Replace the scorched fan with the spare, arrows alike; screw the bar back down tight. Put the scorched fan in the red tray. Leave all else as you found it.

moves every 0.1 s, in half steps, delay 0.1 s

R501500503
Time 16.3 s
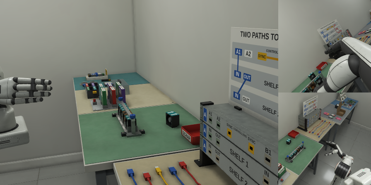C514 R391568556579523556561472426136t521485675i530648677m506649678r482650673l460647646e306507625

B500498500
B500491500
B499482500
R502500496 B499472500
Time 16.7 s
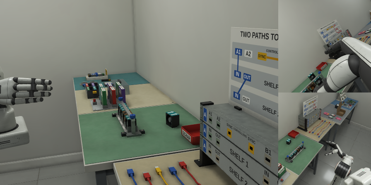C514 R393568553579523556561472426136t521484675i530648677m506649678r482650673l460647646e308507621

B498464499
B498458499
B498450500
B498445500
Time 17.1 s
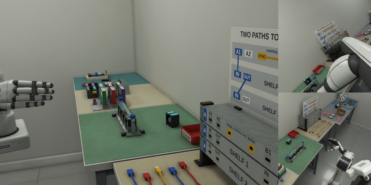C514 R400568536579523556561472426136t521484675i530648677m506649678r482650673l460647646e315507604

B498440499
B497436499
B497433499
B497431499
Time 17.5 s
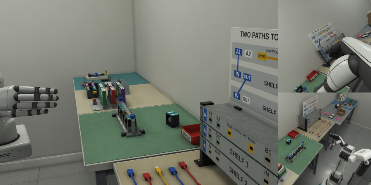C514 R411568510580523556561472426136t521484675i530648677m506649678r482650673l460647646e327507579

B497432499
B497433500
B498433500
B498438499
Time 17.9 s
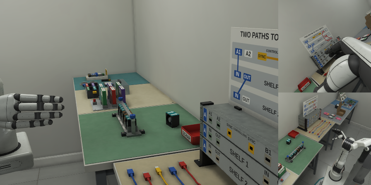C514 R423568482580523556561472426136t521484675i530648677m506649678r482650673l460647646e339507551

B498443499
B498448500
B498454500
B498460499
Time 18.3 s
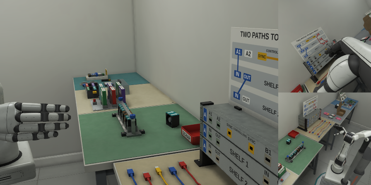C514 R433568461580523556561472426136t521484675i530648677m506649678r482650673l460647646e348507530

B498468499
B499476500
B499485500
hold
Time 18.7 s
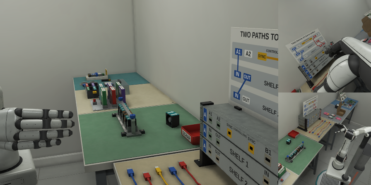C514 R437568450580523556561472426136t521484675i530648677m506649678r482650673l460647646e352507519

hold
hold
hold
hold
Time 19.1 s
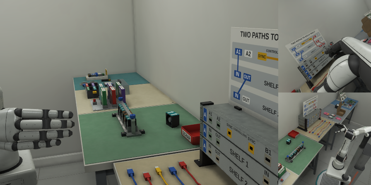C514 R437568450580523556560472425136t521484675i530648677m506649678r482650673l460647646e352507519

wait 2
Rm500498500
Ri497500500m500479499r500489502l500498501
Ri494500500m500443482r500447494l502472509
Ri493500499m502425449r502413457l508428497
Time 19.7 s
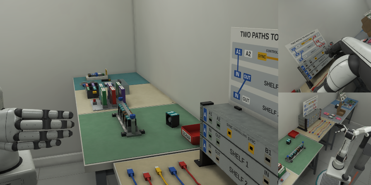C514 R437568450580523556560472425135t521485675i528648677m506633677r482640674l460644647e352507519

Rm503443434r504429429l510415458
Rm503476452r502470434l506447433
Ri499500500r501496467l502485452
Rm500499495l500501479
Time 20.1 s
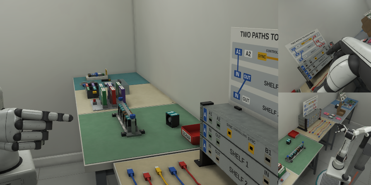C514 R437568450580523556560472425100t521484675i522648676m509563608r485557599l469553597e352507519

Rr500500497l501501494
Rl501501496
Rm500500499
Rt500501500i500495501
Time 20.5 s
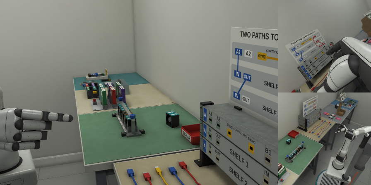C514 R437568450580523556560472425100t521484675i522648676m508562606r485557594l470555586e352507519

R508504515500494504500t500506502i500487502l500500499
R519508533503488511500t500511501i500483501
R535514557507478517500t500515501i500486501
R546522579506470523500t500511500i500488500
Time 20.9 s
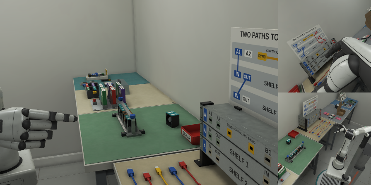C514 R441570458572527564569478431078t522497677i522630678m509562605r485557594l469555585e352507521

R553526596507464529500t500510500i500487500
R554524603507462533500t500511500i500489500
R550518610504460536500t500511500i500488500
R542510613499460540500t500510500i500488500
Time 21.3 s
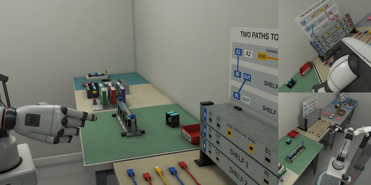C514 R450576481543537582589501453057t522510677i522615678m509562605r485557594l469555585e352507522

R535504618494458545500t500510500i500488500
R528502621490458544500t500510500i500489500
R524506621482460542500t500510500i500495500
R517508613476464541500t500510500i500496500
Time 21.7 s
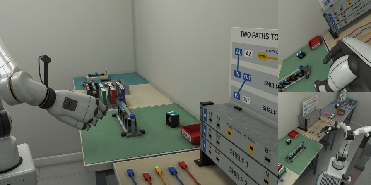C514 R454578507501551586594530481038t522523677i522601678m509562605r485557594l469555585e352507524

R514504605470466536500t499511500i499498500
R514500601465466531500t500505499i500491499m500500499r500500499l501500499
R516498597460470524500t500501500i500499500m500500501r501500500l501500500
R519496596458472516500t500504499i500496499m500500501
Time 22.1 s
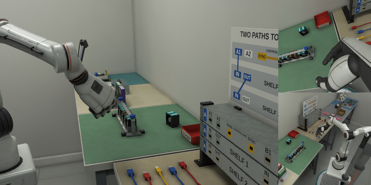C514 R456580528466567566586550493026t521531676i522596678m509562605r486557593l470555584e353507523

R524492595458474507500t500502500i499503500r500500501
R530494597457474500500
R535496605457474491500
R537500613463476480500
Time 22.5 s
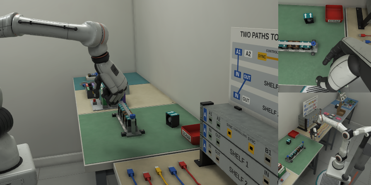C514 R462580547455584532587549494026t521533676i521599678m509562606r486557594l470555585e358507524

R536506623468478474500
R529516624477478472500
R523522623485480469500
R515522621489482469500
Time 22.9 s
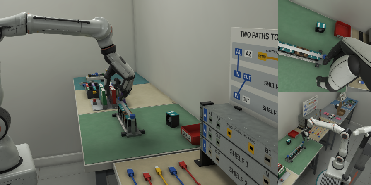C514 R470583573470595506595530501026t521533676i521599678m509562606r486557594l470555585e361507527

R507520624494482469500
R498516623498482470500
R491512620503482472500
R486508611504482475500
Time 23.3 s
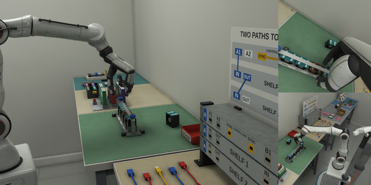C514 R472587600491600499599509514026t521533676i521599678m509562606r486557594l470555585e363508532

R488508595505484478500
R491506572505488482500
R493504546506494489500
R496502516505498496500
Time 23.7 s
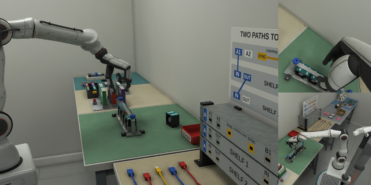C514 R471588618504600500597496523026t521533676i521599678m509562606r486557594l470555585e363508535

hold
hold
R500500496
hold
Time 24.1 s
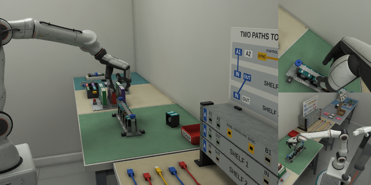C514 R471588618504600501597495523026t521533676i521599678m509562606r486557594l470555585e363508535

hold
R498498495
hold
hold
hold
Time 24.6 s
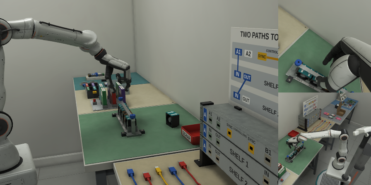C514 R470588618504600501597495523026t521533676i521599678m509562606r486557594l470555585e363508534

R498502517
R496508541
R495516565
R493522578
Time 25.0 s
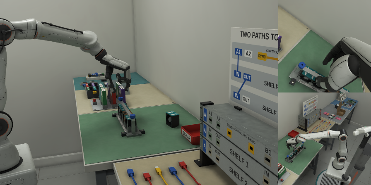C514 R470590626504600501597496523026t521533676i521599678m509562606r486557594l470555585e366509539

R492534570500498500500
R494544554
R497544528
R499540506
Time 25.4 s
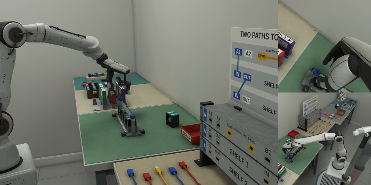C514 R469599639504600500597496524026t521533676i521599678m509562606r486557594l470555585e372512548

R499534497
R500528496
R498516495
hold
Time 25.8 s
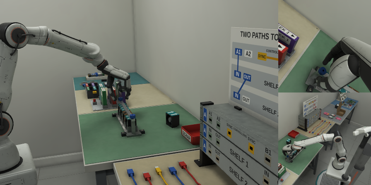C514 R469605639504600501597496524026t521533676i521599678m509562606r486557594l470555585e373513549

R499496497
Rt500502500i500498500
Rt500504500i500496500
Rt500504500i500496500
Rt500504500i500495500
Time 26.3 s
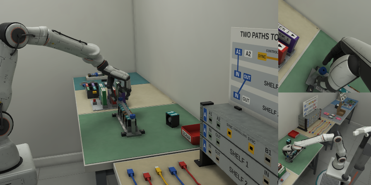C514 R469605639504600501597496524022t522536676i522596678m509562606r486557594l470555585e372513549

Rt500503500i500495500
Rt500503500i500495500
Rt500503500i500495500
Rt500504500i500495500
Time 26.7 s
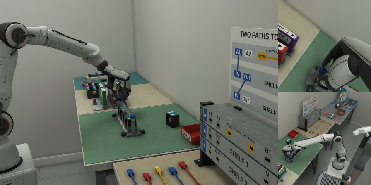C514 R469605639504600501597496524015t522540676i522591678m509562606r486557594l470555585e372513549

Rt500504500i500495500
Rt499499500i500495500
Ri500494500
Rt500504499i500497499m500500499r500500499l500500499
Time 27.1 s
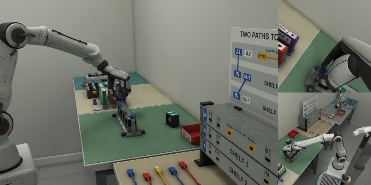C514 R469605639504600501597496524012t521541677i522586679m509562606r486557594l470555585e372513549

Rt500509498i501494497m500500497r500501497l500500497
Rt501512497i502491496m500499495r500500496l501500496
Rm500500495r500500496l501501496
Rm500500495r500500496l501501496
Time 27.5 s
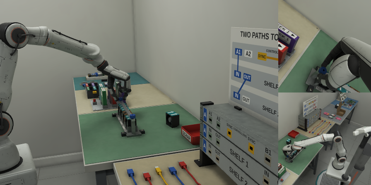C514 R469605639504600501597496524009t522543676i523585678m509562602r486557590l470556581e373513549

Rt500509498m500500496r500500496l501501496
Rm500500496r500501496l501501497
Rm500500496r500501496l500501497
Rm500500496r500501496l500501497
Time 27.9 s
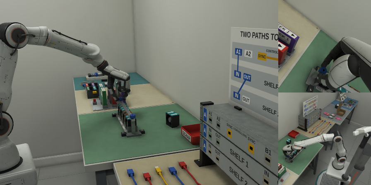C514 R469605639504600501597496524010t522543676i523585678m509562596r486558585l470557577e373513549

Rm500500496r499501496l500501497
Rt501510498m500500496
R498496499m500501497r499502498l500501498
hold
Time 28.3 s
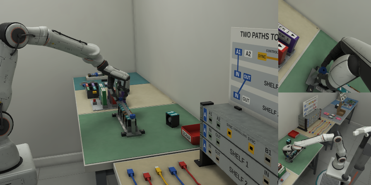C514 R469605639504600501597496524010t522543676i523585678m509562591r486559581l469558573e372513549

R499496497m500502498r500502499l500501499
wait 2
Rt501505499i501495499m500499502r500499502l500499501
Rt500496500i500504500m500499504r500499503l501499503
Rt500495500i500505500m500499505r500499504
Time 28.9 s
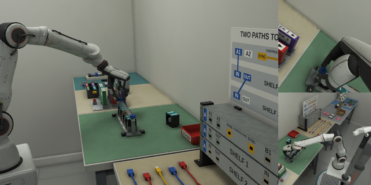C514 R469605639504600501597496524012t522542677i523586678m509563591r486560582l469559574e372513549

Ri499504500m500500504l501499503
Rt501498500m500500503r500499503
Rt502500500i499500500m500500502l500500502
Rt502501500i500498500m500500502r500500502
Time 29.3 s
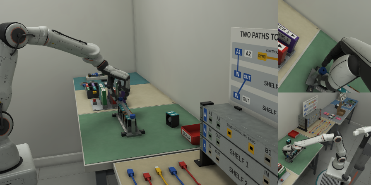C514 R469605639504600501597496524017t523538676i522590678m509563595r486558586l469558577e372513549

Rt501506499i500494499m500500502l500500501
Rt500511498i501489498r500500501l501500501
Rt500514498i501486497m500500502r500500501
Rt498512498i502488497l501500501
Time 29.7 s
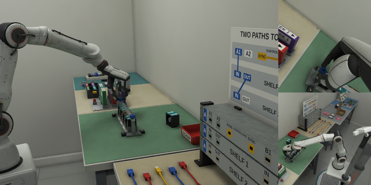C514 R469605639504600501597496524010t523543676i522585678m509563598r486559587l469558578e372513549

Rt497511498r500500501
Rt496512497i504488496
Rt494513497i505487496
Rt494514497i506487496l500500501
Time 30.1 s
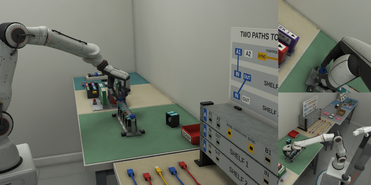C514 R469605639504600501597496524009t519543676i526584678m509563598r486559588l470558579e372513549

Rt494515497i505486496m499500501
Rt496516497i504486496r500500501
Rt498517498i502486497
Ri501487497
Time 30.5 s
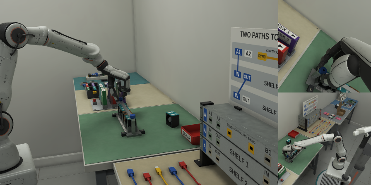C514 R469605639504600501597496524003t508547677i535578678m509563599r486559589l469558580e372513549

Rt496504500i504499500
Rt495500500i505503500
Ri504505500
Rt502496499i499507500
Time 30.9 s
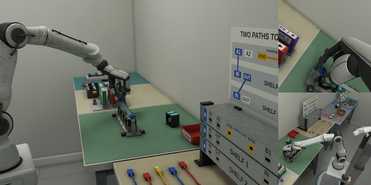C514 R469605639504600501597496524002t502548677i541579677m508563599r486559589l469558580e372513549

Rt510492499i491509500
Rt517490500i484508500
Rt517493500i485505500
Rt510500500i491499500
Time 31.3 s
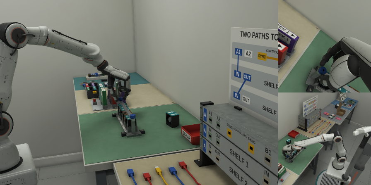C514 R469605639504600501597496524016t519539676i525589677m509563599r486559589l469558580e372513549

Rt504508499i498492499
Rt501514498i501486498
Rt498513498i502487497
hold
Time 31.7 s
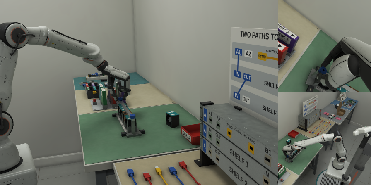C514 R469605639504600501597496524010t523543677i522584678m509563599r486559589l469558580e372513549

Rt497512497i503488496
Rt496512497i505488496
Rt495514497i506487496
Rt495515497i506487496
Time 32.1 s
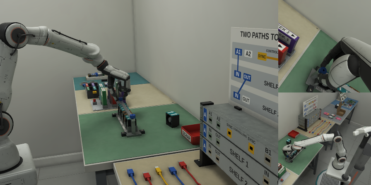C514 R469605639504600501597496524009t517543677i528583678m509563599r486559589l469558580e372513549

R499498497t496516497i504486496
Rt498517498i503486497
Rt500516498i501487497
Rt496504500i503499500
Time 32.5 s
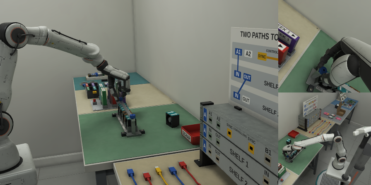C514 R469605639504600501597496524000t507548677i537576678m508563599r486559589l469558580e372513549

Rt496501500i504502500
Rt495499499i504504500
Rt499497499i502505500
Rt506493500i494508500
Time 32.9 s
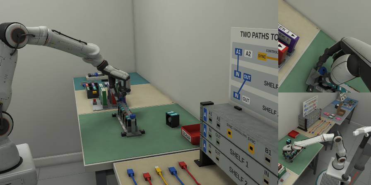C514 R469605639504600501597496524003t502548676i541580677m508563599r486559589l469558580e372513549

Rt514491500i486509500
Rt518493500i483507500
Rt514498500i489502500
Rt507505499i496494499
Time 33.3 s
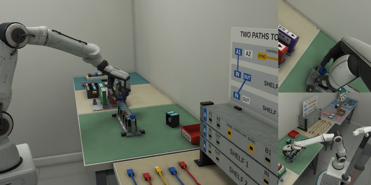C514 R469605639504600501597496524016t522539676i523589678m509563599r486559589l469558580e372513549

Rt502512498i500488498
Rt500513497i501486497
Rt497511498
Rt497511498i503488497
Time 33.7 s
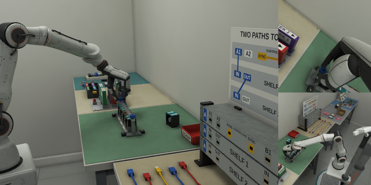C514 R469605639504600501597496524010t523543676i522584678m509563599r486559589l469558580e372513549

Rt495512497i504488496
Rt495513497i506488496
Rt495514497i506487496
Rt495516498i505487497
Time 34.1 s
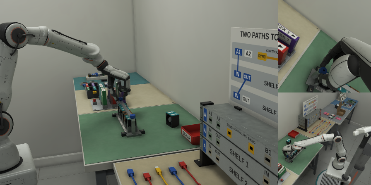C514 R469605639504600501597496524008t516544676i529582677m508563599r486559589l469558580e372513549

Rt496516498i503486497
Rt499517498i502486497
Rt501516497i500487496
Rt496503500i504500500
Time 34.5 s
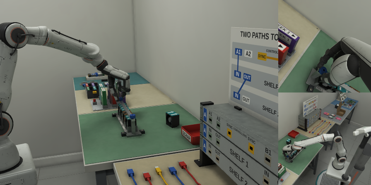C514 R469605639504600501597496524000t507548677i537576678m508563599r486559589l469558580e372513549

Rt495500499i505504500
Rt496499499i503505500
Rt502495499i497507500
Rt511491500i489509500
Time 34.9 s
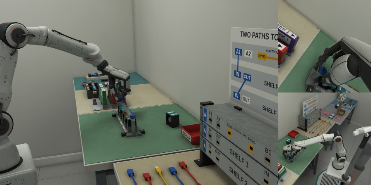C514 R469605639504600501597496524004t503547676i540581678m508563599r486559589l469558580e372513549

Rt518491500i484508500
Rt516495500i486504500
Rt509502500i493498500
Rt504509499i499491499
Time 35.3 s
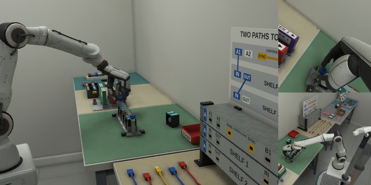C514 R469605639504600501597496524015t523540676i523588678m509563599r486559589l469558580e372513549

Rt501514498i501486497
Rt498512498i502487497
Rt497511497
Rt496511497i503488496
